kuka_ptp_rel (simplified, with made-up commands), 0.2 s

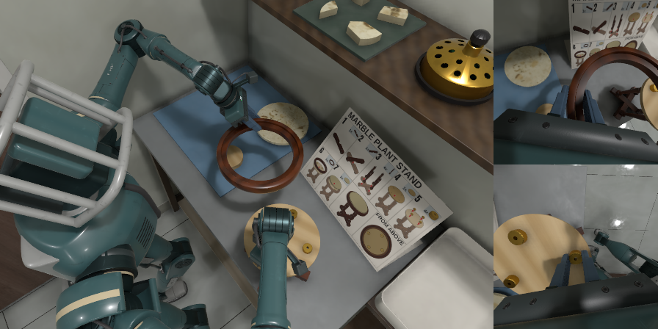R joints 116 45 -109 116 -74 83 123, 395 -173 228, -1 -1 -100, -83 -56 1, 23. L joints 116 59 -101 122 80 -69 -128, 484 198 301, 56 -16 -81, -25 -97 1, 28. Torso joints 402. Base. Camera 257 -426 1073, 17 53 -83, 95 -31 -1

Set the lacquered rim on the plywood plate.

R: PTP_REL {A1 0.01, A2 0.01, A3 -0.01, A4 0.00, A5 -0.02, A6 0.00, A7 0.23}
R: GRIP(18.7)
L: GRIP(0.0)
